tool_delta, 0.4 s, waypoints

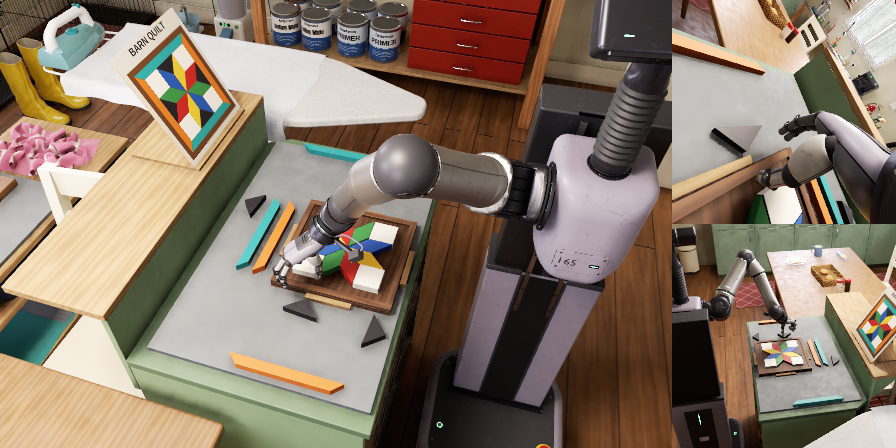R -72 922 747, -1 100 0, -97 -1 -24, 56, tips 13 5 105, 20 73 105, 5 74 105, -8 34 55. Base. Camera 1846, 0 71 70, 100 0 0

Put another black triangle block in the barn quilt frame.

R532513509501500514501t500500500i500500500m500500500r500500500 B500500500
